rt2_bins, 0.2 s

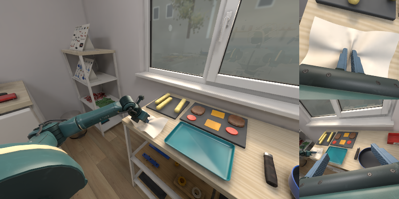R 301 -306 1285, 85 27 -46, 27 -96 -5, 110. L 543 316 876, 56 -12 -82, -20 -98 1, 11. Base. Head 30 29. Camera 108 44 1301, 76 43 -48, 49 -87 0

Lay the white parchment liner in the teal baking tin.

0 128 128 128 128 128 128 0 128 128 128 128 128 128 255 128 128 128 128 128
